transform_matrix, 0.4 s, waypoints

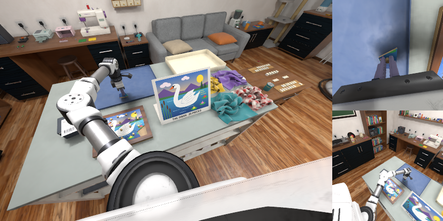R 881 167 47, 0 0 -100, -97 -25 0, 10. Base. Camera 243 -16 612, 59 -13 -80, -21 -98 0
matrix: 0.252 -0.968 0.001 0.881 -0.968 -0.252 -0.001 0.167 0.001 -0.001 -1.000 0.047; gripper: 0.010
base: 0.000 0.000 0.000

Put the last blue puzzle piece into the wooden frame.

matrix: 0.655 -0.755 -0.002 0.791 -0.755 -0.655 -0.002 0.138 0.000 0.003 -1.000 0.070; gripper: 0.000
